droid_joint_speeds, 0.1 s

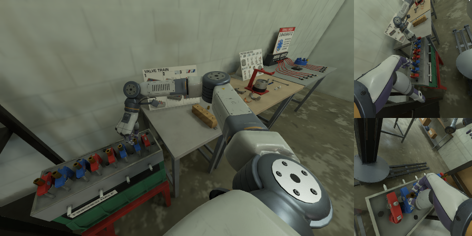R joints 95 40 -99 88 130 -75 -79, 506 -126 121, 0 -1 -100, -50 87 -1, 4, tips 13 33 124, 16 59 126, 7 44 64, -10 41 57, -21 41 52. L joints 65 64 -21 112 113 -102 -17, 410 285 320, 1 0 -100, -34 94 -1, 96, tips 15 12 123, 21 -106 124, 4 -106 125, -13 -107 122, -28 -104 102. Torso joints 627. Base. Head -40 40. Camera 115 -54 548, 59 -49 -64, -64 -77 0

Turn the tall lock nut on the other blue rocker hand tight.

[0.19, 0.45, -0.37, 0.80, -0.73, 1.31, 1.96, 1.00, 0.000, 0.000, 0.000, 0.000, 0.000, 0.000, 0.000, 0.000, 0.000, 0.000, 0.000, 0.000, 0.000, 0.000, 0.000, -0.26, 0.12, 0.07, 0.12, -0.02, 0.16, -0.10, 0.00, 0.000, 0.000, 0.000, 0.000, 0.000, 0.000, 0.000, 0.000, 0.000, 0.000, 0.000, 0.000, 0.000, 0.000, 0.000, 0.061, 0.000, 0.000, 0.00, 0.00, 0.00]
